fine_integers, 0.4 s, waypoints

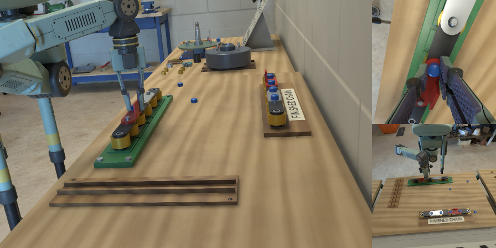R 513 -60 82, 0 0 -100, 90 44 0, 19. Base. Camera 933 -1031 380, -26 90 -33, 96 25 -9
51317,-6004,8183,16547,26670,-14,1881,0,0,0

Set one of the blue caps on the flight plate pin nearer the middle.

51284,-6008,8180,16547,26674,-6,3381,4,-2,0
